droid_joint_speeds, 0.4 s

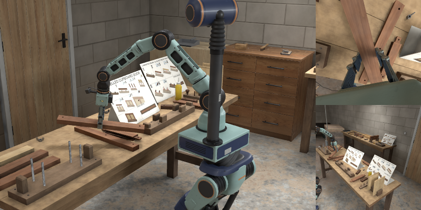R joints -24 38 5 90 -14 44 -8, 569 250 130, 20 -2 -98, 69 -70 16, 49. Torso joints 349. Base. Camera -1066 1496 905, 66 -68 -32, -72 -70 0

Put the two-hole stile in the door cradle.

[0.30, -0.54, -0.06, 0.81, -0.32, -0.68, -0.51, 0.71, 0.000, 0.000, 0.000, 0.000]
